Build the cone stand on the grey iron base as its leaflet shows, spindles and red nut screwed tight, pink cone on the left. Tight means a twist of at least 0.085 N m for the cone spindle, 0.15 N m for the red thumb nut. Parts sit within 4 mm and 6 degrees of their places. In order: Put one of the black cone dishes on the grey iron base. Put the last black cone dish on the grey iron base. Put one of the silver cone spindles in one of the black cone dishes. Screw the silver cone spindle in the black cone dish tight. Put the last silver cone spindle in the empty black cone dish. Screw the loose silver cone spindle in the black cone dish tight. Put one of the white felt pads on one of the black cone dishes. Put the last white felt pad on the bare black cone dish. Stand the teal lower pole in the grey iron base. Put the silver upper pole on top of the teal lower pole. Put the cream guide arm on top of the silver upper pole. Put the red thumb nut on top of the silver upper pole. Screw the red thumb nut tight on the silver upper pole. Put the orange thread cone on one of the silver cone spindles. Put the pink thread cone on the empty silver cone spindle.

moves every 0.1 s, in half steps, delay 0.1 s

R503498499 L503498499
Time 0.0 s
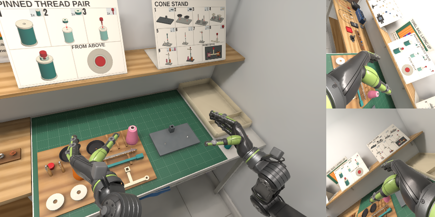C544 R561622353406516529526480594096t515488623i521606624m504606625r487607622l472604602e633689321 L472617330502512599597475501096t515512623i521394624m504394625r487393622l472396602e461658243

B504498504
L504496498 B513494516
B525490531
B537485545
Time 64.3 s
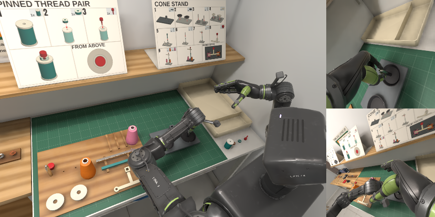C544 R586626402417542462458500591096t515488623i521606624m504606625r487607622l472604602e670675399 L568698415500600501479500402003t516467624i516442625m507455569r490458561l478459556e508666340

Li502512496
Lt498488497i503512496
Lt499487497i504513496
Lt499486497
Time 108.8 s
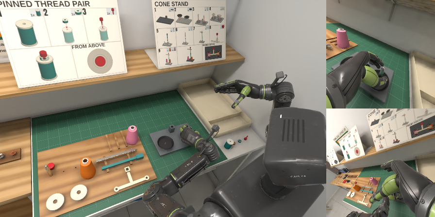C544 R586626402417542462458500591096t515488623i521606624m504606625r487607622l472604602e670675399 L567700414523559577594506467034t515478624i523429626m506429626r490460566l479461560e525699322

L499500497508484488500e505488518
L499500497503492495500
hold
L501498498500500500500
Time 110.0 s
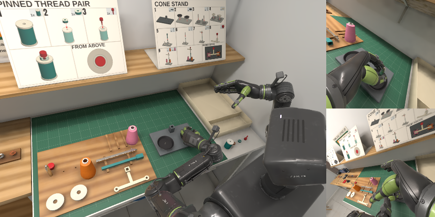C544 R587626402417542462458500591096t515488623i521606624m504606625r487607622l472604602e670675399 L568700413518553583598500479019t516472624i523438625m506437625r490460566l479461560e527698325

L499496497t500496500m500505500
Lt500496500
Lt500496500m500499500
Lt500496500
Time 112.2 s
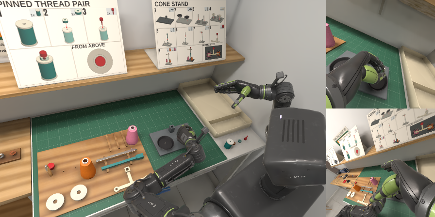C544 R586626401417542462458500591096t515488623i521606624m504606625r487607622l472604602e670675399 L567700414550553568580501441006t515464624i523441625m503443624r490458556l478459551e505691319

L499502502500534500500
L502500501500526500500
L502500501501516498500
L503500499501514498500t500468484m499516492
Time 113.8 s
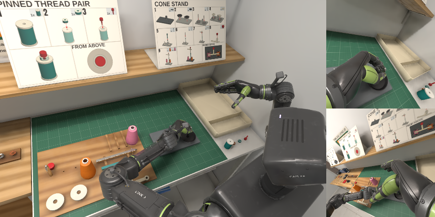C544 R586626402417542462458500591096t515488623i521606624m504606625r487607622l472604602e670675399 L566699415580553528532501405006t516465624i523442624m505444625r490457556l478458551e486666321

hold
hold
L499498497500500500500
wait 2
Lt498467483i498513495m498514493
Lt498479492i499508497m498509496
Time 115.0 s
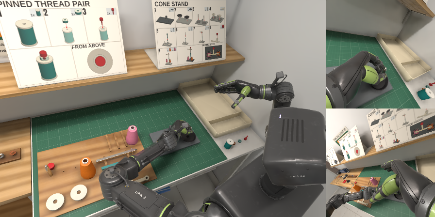C544 R586626402417542462458500591096t515488623i521606624m504606625r487607622l472604602e670675399 L566700415580553528532500405013t517468624i523439624m507441625r490457556l478458551e486666321

Lt499513500i501488501m499484500r500502506l500501503
Lt499507500m499492500r500501504l501501506
Lr500501507
Lr500501505
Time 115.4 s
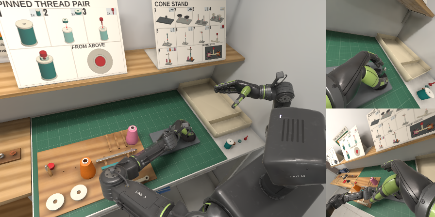C544 R587626402417542462458500591096t515488623i521606624m504606625r487607622l472604602e670675399 L566700415580553527532500405041t516481624i524426626m507425625r490459561l478460555e486666321

Lr500501503l500500502
Lm499500500r500500502
Lr500500501
Ll501501501
hold
L499494497t499502500i500498500m500498500
L496486495500502500500
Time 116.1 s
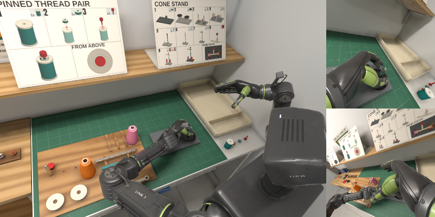C544 R586626402417542462458500591096t515488623i521606624m504606625r487607622l472604602e670675399 L566700415580553527532500405040t516481625i524426626m506425625r490460566l479461560e486666321

L489478491501502498500
L481474485501498498500
L471474479502494497500
L456476469504486493500
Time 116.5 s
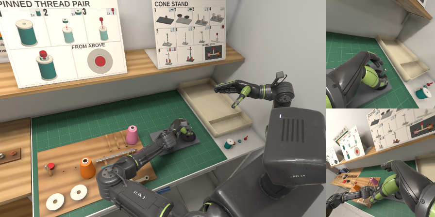C544 R586626402417542462458500591096t515488623i521606624m504606625r487607622l472604602e670675399 L564696413581552528532500405044t515483625i524424626m506423625r490460566l479461560e483664319

L446482458505480489500
L442488453507474485500
L442490453510470485500e498564411
L444492457513470484500e509562413
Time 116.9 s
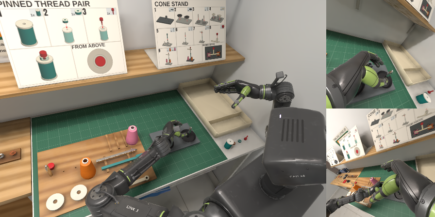C544 R586626402417542462458500591096t515488623i521606624m504606625r487607622l472604602e670675399 L552692406579545541546501411044t515483625i524424626m506423625r490460566l479461560e479672304

L449494460514470485500e518562417
L451496461513468487500
L450496463512468489500
L450496463510468492500
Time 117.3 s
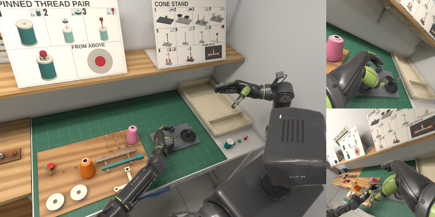C544 R586626402417542462458500591096t515488623i521606624m504606625r487607622l472604602e670675399 L540690397571533563566503425044t515483625i524424626m506423625r490460566l479461560e482685285

L452494464508466495500
L453492465502466501500e523524460
L453492465497466505500e513512473
L451494466496464507500e511508479
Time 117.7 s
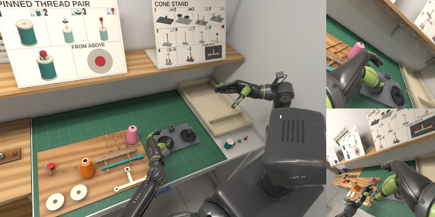C544 R586626401417542462458500591096t515488623i521606624m504606625r487607622l472604602e670675399 L528689390553528580582504444044t515483625i524424626m506423625r490460566l479461560e488693273

L448494466495466508500
L445492467493466507500
L443490466490468508500
L439490465485470509500e488488497
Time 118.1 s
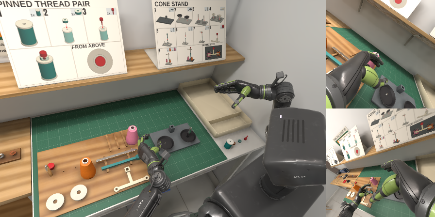C544 R586626401417542462458500591096t515488623i521606624m504606625r487607622l472604602e670675399 L515688383529534590594507467044t515483625i524424626m506423625r490460566l479461560e490694268

L430490464480472509500e477478499
L426488464477474509500e472470496
L423486465473480509500
L420486465469486508500
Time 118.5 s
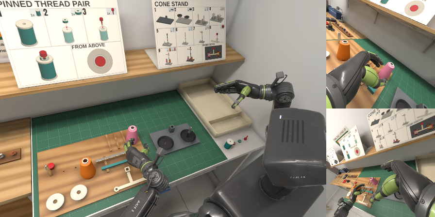C544 R586626401417542462458500591096t515488623i521606624m504606625r487607622l472604602e670675399 L499686375507547588599511487044t515483625i524424626m506423625r490460566l479461560e486690266

L421488468466492509500
L425488473465498506500
L430488476463502505500e464436486
L436488478465506506500
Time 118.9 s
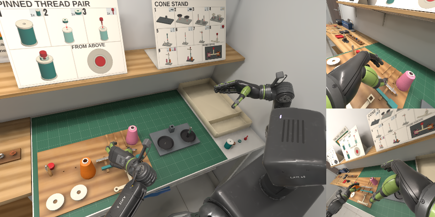C544 R586626401417542462458500591096t515488623i521606624m504606625r487607622l472604602e670675399 L482684368498567574599514490044t515483625i524424626m506423625r490460566l479461560e478678263

L438488479466508504500
L436490480467512503500
L432490480470518502500
L428492479475524503500
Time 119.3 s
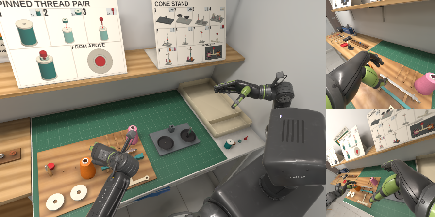C544 R586626401417542462458500591096t515488623i521606624m504606625r487607622l472604602e670675399 L467683363499584554597513480044t515483625i524424626m506423625r490460566l479461560e472666260

L426492478479528503500
L428492479482528502500
L429494481483528504500
L433494485482530505500
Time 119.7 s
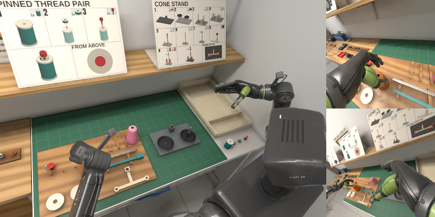C544 R586626401417542462458500591096t515488623i521606624m504606625r487607622l472604602e670675399 L451682358507593537591509460044t515483625i524424626m506423625r490460566l479461560e471657254

L435496487481530507500
L437500488481530507500
L437502488482530510500
L434504488482530510500
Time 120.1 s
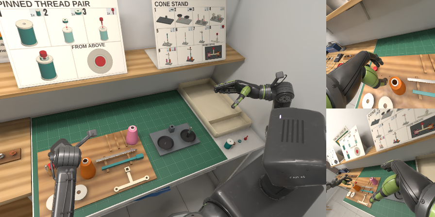C544 R586626401417542462458500591096t515488623i521606624m504606625r487607622l472604602e670675399 L436682354510597522579505439044t515483625i524424626m506423625r490460566l479461560e470655257

L431506489484530511500
L428512489482530512500
L430520491485526512500
L445526493489520510500
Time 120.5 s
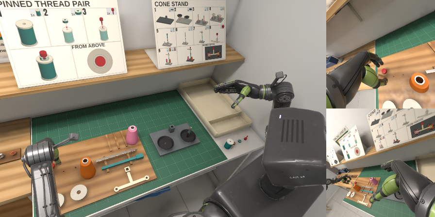C544 R586626401418542462458500591096t515488623i521606624m504606625r487607622l472604602e670675399 L420684351506600507563501422044t515483625i524424626m506423625r490460566l479461560e468655265

L463528495493514507500
L479526496497508505500
L491522496
L498510496501500503500
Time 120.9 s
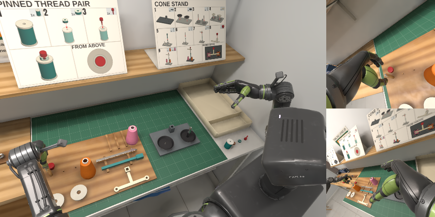C544 R586626401418542462458500591096t515488623i521606624m504606625r487607622l472604602e670675399 L410690350502600500553499415044t515483625i524424626m506423625r490460566l479461560e468657272

L501500498501500503500
hold
hold
hold
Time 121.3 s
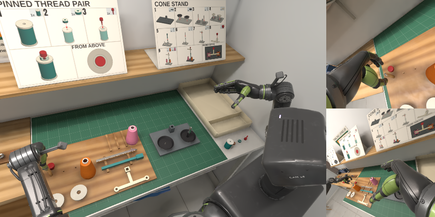C544 R586626401418542462458500591096t515488623i521606624m504606625r487607622l472604602e670675399 L410692350501600500553500415044t515483625i524424626m506423625r490460566l479461560e468657272

hold
L504496500
hold
L504498500
hold
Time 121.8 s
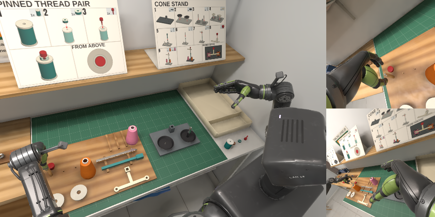C544 R586626401418542462458500591096t515488623i521606624m504606625r487607622l472604602e670675399 L410692350501600500553500415044t515483625i524424626m506423625r490460566l479461560e468657272

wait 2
Lt500502500i499497500m500503499
Lt500510501i497488501m499516491
Lt500520501i495481501m499528474
Lt500525499i494477499m500528457
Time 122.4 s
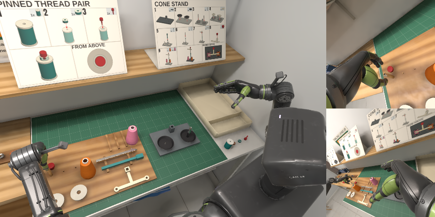C544 R586626401418542462458500591096t515488623i521606624m504606625r487607622l472604602e670675399 L410692350501600500553500415046t515486625i523419626m506429623r490460566l479461560e468657271

Lt500519497i494483497m501516463
Lm501505480
Lm501502493
Lm500500496
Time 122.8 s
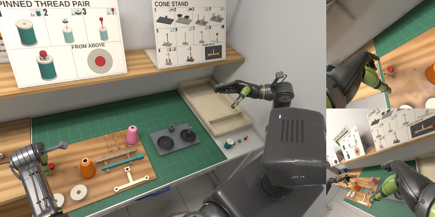C544 R586626401418542462458500591096t515488623i521606624m504606625r487607622l472604602e670675399 L410692350501600500553500415069t515511623i516396624m506456579r490460566l479461560e468657271

hold
Lm500499498
Lt501500500
hold
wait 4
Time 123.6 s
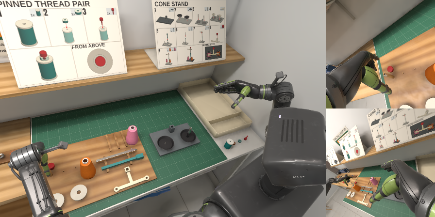C544 R586626401418542462458500591096t515488623i521606624m504606625r487607622l472604602e670675399 L410692350501600500553500415071t515512623i515395624m506456575r490460566l479461560e468657271

hold
L502500497t500486501i500513501
L502504494t500483501i500516501
L500506493500498500500t500485501i500514501
L502504494t500487500i500513500
L502504494t500486500i500513500
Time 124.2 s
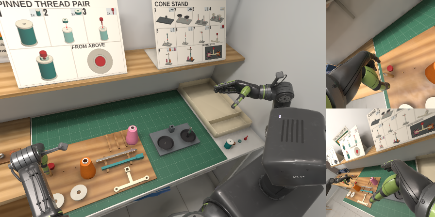C544 R586626401418542462458500591096t515488623i521606624m504606625r487607622l472604602e670675399 L410694349501600500554500416048t516496624i515410625m506456575r490460566l479461560e468658271

L502504494501500503500t500487500i500511500
Lt500495500i500503500
Lt500485498i501515498m500500497r500500498l500500498
L503498499t500498500i500503500m500500499r500499500l500499500
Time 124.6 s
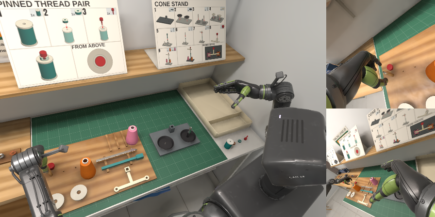C544 R586626401418542462458500591096t515488623i521606624m504606625r487607622l472604602e670675399 L410695348500600500554500416028t515483624i515423625m506456574r490460566l479461560e468658269

Lt500492499i501511499r500500499l500500499
L503500499t499507501i499493501m500500502r500500501l500500501
L503508499500498500500
L503518499
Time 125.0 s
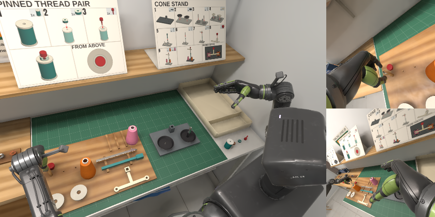C544 R586626401418542462458500591096t515488623i521606624m504606625r487607622l472604602e670675399 L410695348500600500554500416017t515476624i516431625m506456573r490460565l479461559e468658269

L503520499
L503520499
L503516499t501500500
L503510499
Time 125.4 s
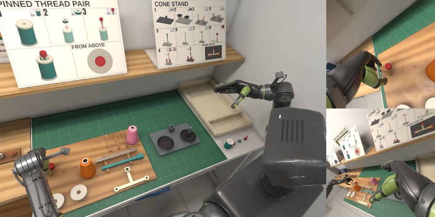C544 R586626401418542462458500591096t515488623i521606624m504606625r487607622l472604602e670675399 L410700348500600500555500416027t514482625i515424626m506456574r490460566l479461560e469660269

hold
hold
hold
Lt500494500i500506500
hold
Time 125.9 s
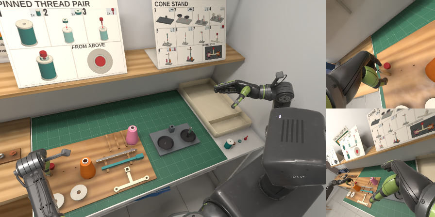C544 R586626401418542462458500591096t515488623i521606624m504606625r487607622l472604602e670675399 L410701348500600500555500416027t515482625i515424626m506456574r490460566l479461560e469661269

Li500506500
Lt500495500i500506500
Lt500496500i500506500
Lt500495500i500506500
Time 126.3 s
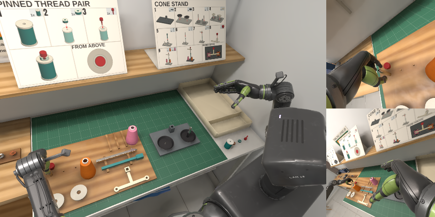C544 R586626401418542462458500591096t515488623i521606624m504606625r487607622l472604602e670675399 L410701348500600500555500416016t515475625i515432626m506456574r490460566l479461560e469661269

Lt500495500i501506500
Lt500495500i501506500
Lt500495500i501506500
Lt499495500i500506500
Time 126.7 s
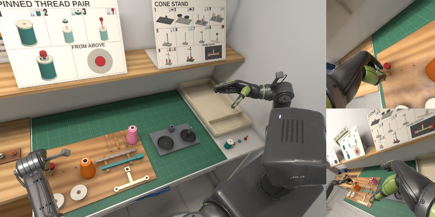C544 R586626401418542462458500591096t515488623i521606624m504606625r487607622l472604602e670675399 L410701348500600500555500416006t515469625i516439626m506456574r490460566l479461560e469661269

Lt499495500i500506500
Lt500497499i500504499
Lt501493498i501508497m500500498r500500499l500500499
Lt502489496i502511495m500500497r500500497l501500497
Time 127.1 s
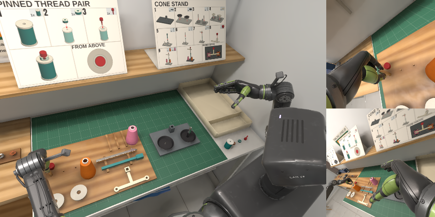C544 R586626401418542462458500591096t515488623i521606624m504606625r487607622l472604602e670675399 L410701348500600500555500416003t515468625i516442626m506456574r490460566l479461560e469660269

Lm500500497
Lt501488496i502511496m500500497r500500497l501499497
Lm500500497r500500497l501500498
Lm500500497l500500498
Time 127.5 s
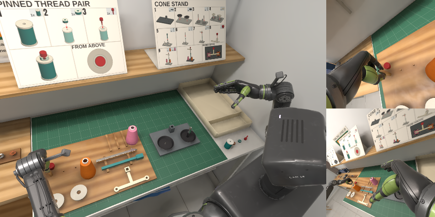C544 R586626401418542462458500591096t515488623i521606624m504606625r487607622l472604602e670675399 L410701348500600500555500416002t515466624i516443625m506456571r490460562l479460556e469661269

Lt501489497m500500497r500500497l500500498
L501492498
L501480498m500500497r500499497l500499498
L502466501e494484501
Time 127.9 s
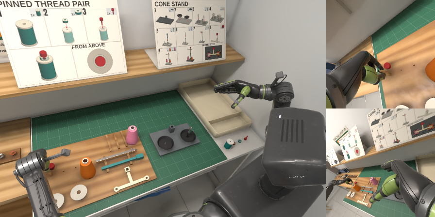C544 R586626401418542462458500591096t515488623i521606624m504606625r487607622l472604602e670675399 L410701348500600500555500416002t515466624i516443626m506456567r490460559l479460554e469660269

L505458503500502500500m500500497r500499498l500499498
L518454509500506500500
L537454524500508500500m500499498r499499499
L557460537500512500500
